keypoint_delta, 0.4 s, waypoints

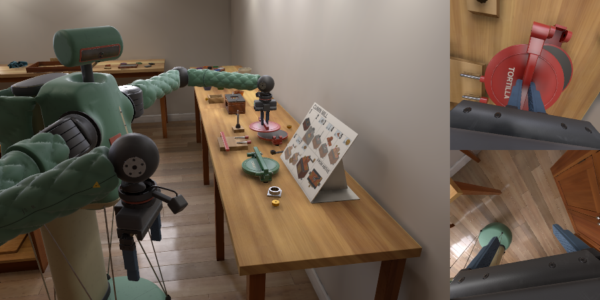R -165 471 590, 0 100 0, -18 0 -98, 110. L 201 625 1839, 0 100 1, 99 0 11, 14. Base. Camera 717, -1 39 92, 100 1 0

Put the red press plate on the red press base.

R499500500501500500501500500 L526499508472502497499499500 B500500500
